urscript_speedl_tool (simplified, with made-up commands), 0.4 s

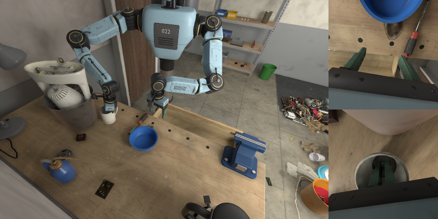R -322 680 625, -28 96 -9, -33 -1 94, 9. L -12 607 594, 0 100 0, -83 1 56, 80. Camera 882, 3 70 72, 100 -5 0

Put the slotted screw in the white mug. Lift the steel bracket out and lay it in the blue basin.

right: speedl(in_tool([0.000, 0.001, 0.012, 0.00, 0.00, 0.00]), a=5)
right: rq_move(239)
left: speedl(in_tool([0.000, 0.000, 0.000, 0.00, 0.00, 0.00]), a=5)
left: rq_move(70)
